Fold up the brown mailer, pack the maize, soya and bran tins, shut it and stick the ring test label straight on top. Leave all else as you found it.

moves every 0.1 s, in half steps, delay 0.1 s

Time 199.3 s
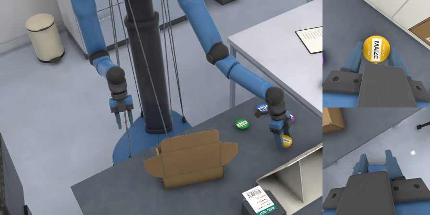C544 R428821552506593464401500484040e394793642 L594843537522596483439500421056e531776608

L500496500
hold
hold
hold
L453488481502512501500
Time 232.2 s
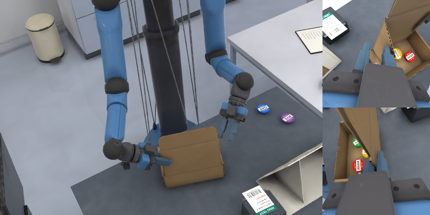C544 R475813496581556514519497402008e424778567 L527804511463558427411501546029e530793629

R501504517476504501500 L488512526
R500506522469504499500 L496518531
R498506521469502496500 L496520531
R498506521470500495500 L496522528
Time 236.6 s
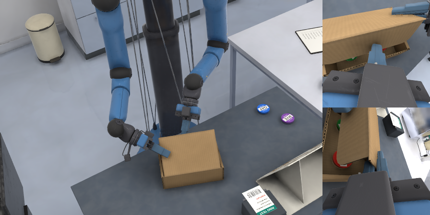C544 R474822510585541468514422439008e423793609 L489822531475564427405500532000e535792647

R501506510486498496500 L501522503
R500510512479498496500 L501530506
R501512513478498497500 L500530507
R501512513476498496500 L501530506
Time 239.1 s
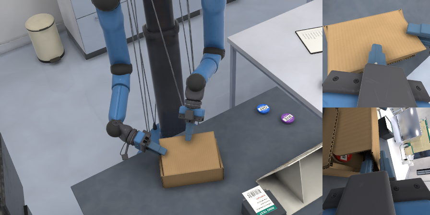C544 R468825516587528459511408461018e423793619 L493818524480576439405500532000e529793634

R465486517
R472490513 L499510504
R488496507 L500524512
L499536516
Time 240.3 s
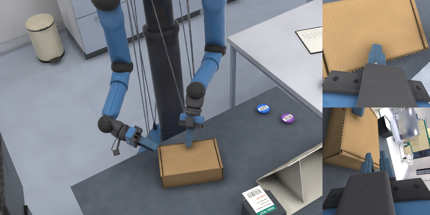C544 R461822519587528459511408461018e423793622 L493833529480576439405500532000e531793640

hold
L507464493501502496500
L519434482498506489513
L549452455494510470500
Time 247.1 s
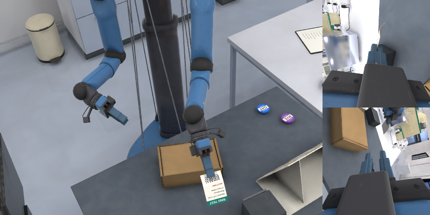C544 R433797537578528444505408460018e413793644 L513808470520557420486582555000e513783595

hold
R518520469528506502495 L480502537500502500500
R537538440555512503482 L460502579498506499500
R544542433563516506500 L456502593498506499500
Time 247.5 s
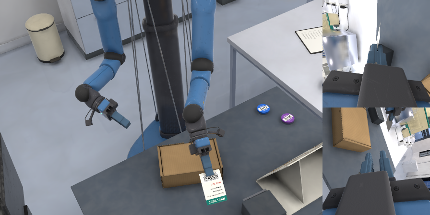C544 R438802530576540448504419442018e411793636 L509809478519557420487582556000e513786603

R546542434565520507500 L456502588500506500500
R547542433566522510500 L457506587500506500500
R547540435563524510500 L459506588500508500500
R547536440562526512500 L458504590500508500500
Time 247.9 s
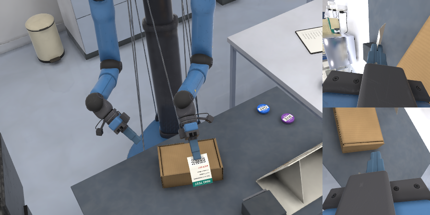C544 R448811515565567463496455411000e412790615 L499810498515557419491582556000e515791620

R545534446561528514500 L458502590502508501500
R546532449559530515500 L458502590502510501500
R542528454552528515500 L461502585502510501500
R526514472531518511500 L478502552
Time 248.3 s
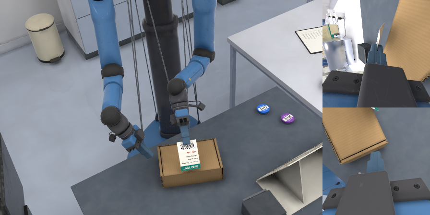C544 R458819504551585485478496402000e419778591 L490811517509558419494582557000e519793635

L493502517
R499500502
hold
hold
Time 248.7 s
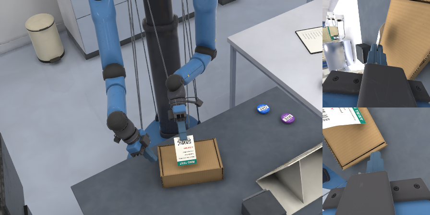C544 R459819503548587488475500403000e420777589 L489811519509558419494582557000e520793636

R500500500500500500500 L500498500
L499498502
hold
hold
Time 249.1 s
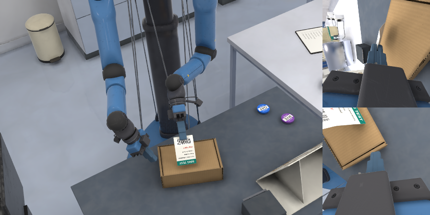C544 R459819503548587488475500403000e420777589 L489811519509558419494582557000e520793636

hold
R519500503 L497524505
R538502504 L496548509
R547504505 L498550513
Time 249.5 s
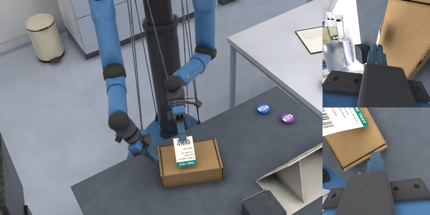C544 R463820503548587488475500403000e421777589 L488816520509558419494582558000e520793638

R546506506 L499542516
R544508505 L498536518
R543508504 L497534515
R543508504 L498530511
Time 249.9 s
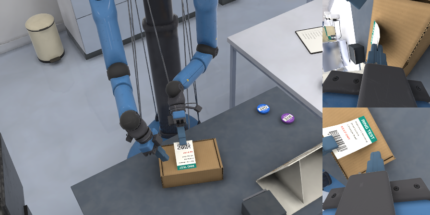C544 R473821504548587488475500403000e425776589 L488825523509558419494582557000e522793641

R543510504 L499528509
R544512503 L500528507
R546516504 L500524507
R549532506 L499514504
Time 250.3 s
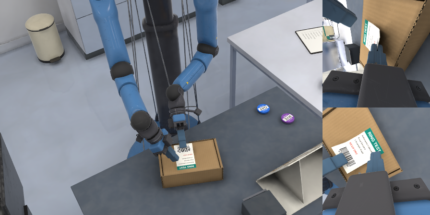C544 R483824505548587488475500403000e430775588 L488831525509558419494582557000e523793642

R549548506
R531542504
R509526501
R500512500
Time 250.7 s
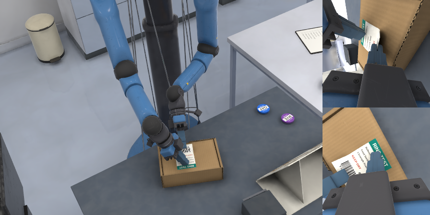C544 R490832506548587488476500403000e433773587 L488831525509558419494582557000e523793642

hold
hold
R499508502 L500500500
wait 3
L500500500500500500514
hold
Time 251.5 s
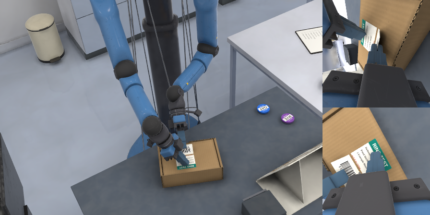C544 R490832506549586487475500403000e433773587 L488831525509558419494582557000e523793642

hold
hold
L500496507
L498484521
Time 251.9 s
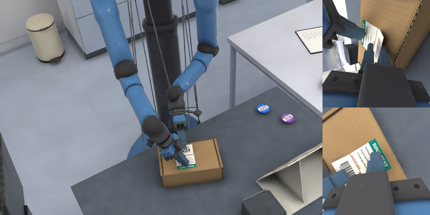C544 R490832506549586487475500403000e433773588 L488831527509558419494582557014e523793642

L496472538
L495466554
L496486557500500500486
L496538546
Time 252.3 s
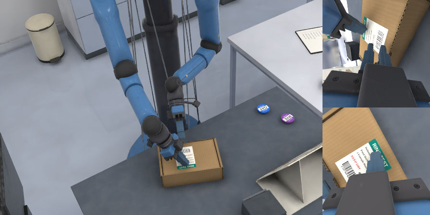C544 R490832506549586487475499403000e433773587 L487826537509558419494582557014e529792649

L497578529
L497586515
R498510499 L500570500
R499510494 L502536482
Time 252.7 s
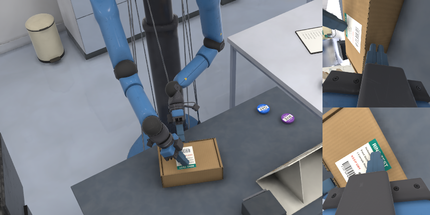C544 R490832506549586487475500403000e433773587 L486842541509557418494582557000e530792649

R499512490 L502510475
hold
L500502493
hold
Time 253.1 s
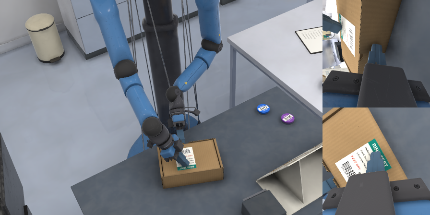C544 R490832505549586488475500403000e433772586 L486843538509557419494582557000e528792648

L501500498
R498512503 L501500498
R498512518
R495512533
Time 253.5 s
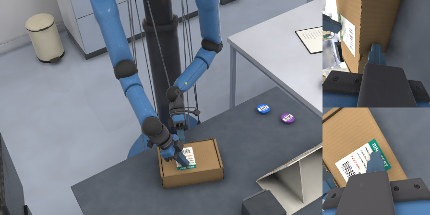C544 R490832506549586487475499403000e433774588 L487843537509558419494582557000e528792648

R494512542
R496512546
R496512546
R496512543
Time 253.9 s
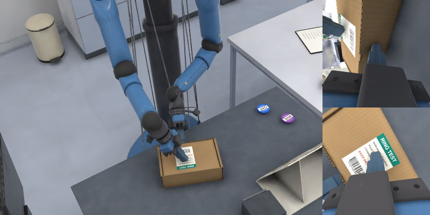C544 R489833514549586486475498403000e430779596 L486843538509558419494582557000e528792648

R498512539
R497512541
R496512543
R496512543
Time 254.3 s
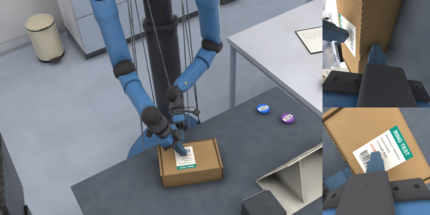C544 R488833521549586486475498403000e428783603 L487843538509558419494582557000e528792648

R496512543
R496512538
R498510525
R498510513
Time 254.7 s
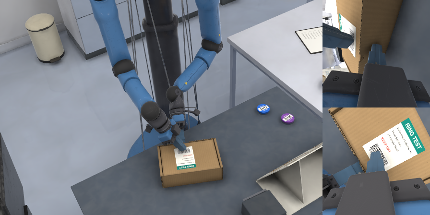C544 R488833527549586486475499403000e427786608 L486843538509558419494582557000e528792648

hold
hold
R491476506 L498496528
R480446508504500501523 L494490556500500500522
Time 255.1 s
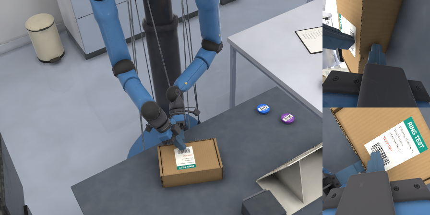C544 R487831528548587487475500403000e427786608 L486843540509558419494582557000e529792649

R461436505500500500500 L496476557
R441448509500500500540 L496464543499500502540
R430456511500500500540 L496460536500500500540
R427458509500500500540 L496460531500500500540
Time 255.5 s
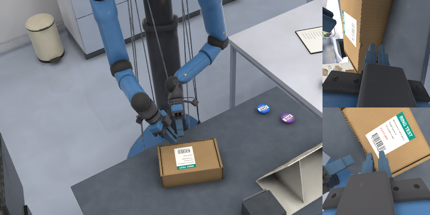C544 R476819529548587487475500403028e422788610 L485836550509558419494582557022e537790653

R428460508500500500532 L497458529500500500538
R432462508 L498460528
R458476506502498501500 L498476518
hold
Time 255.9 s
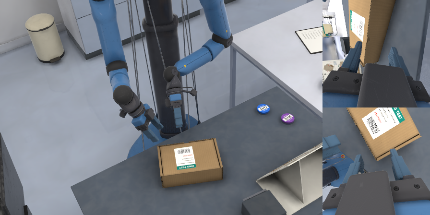C544 R462812531549586487475500403060e418788611 L484828556508558419494582557060e541789654

L500500500
hold
hold
hold
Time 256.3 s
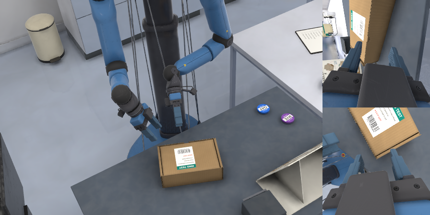C544 R462812531548587488476500403060e419788611 L485829556509558419494582557060e541789654

hold
hold
hold
hold
hold
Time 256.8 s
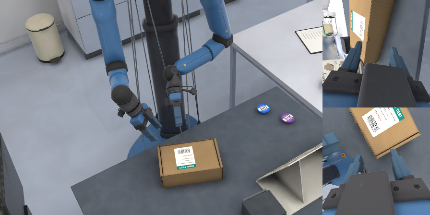C544 R462812531548587488476500403060e419788611 L485829556509558419494582557060e541789654

hold
L500500500
hold
hold
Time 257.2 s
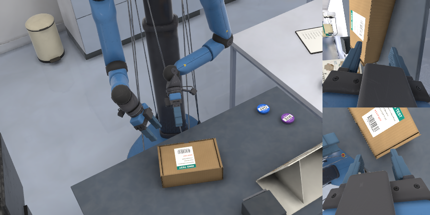C544 R462812531548587488476500403060e419788611 L485829556509558419494582557060e541789654

done
